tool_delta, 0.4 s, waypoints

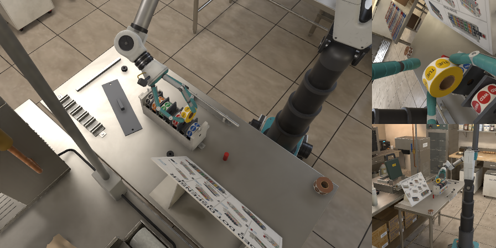R 21 816 493, 67 48 -57, -37 88 30, 54, tips 0 -29 197, 32 14 199, -33 14 199. Base. Camera 998, 1 88 48, 100 -1 0

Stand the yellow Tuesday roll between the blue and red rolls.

R499526507500500500485t500500500i488497498m513497498 B500500500
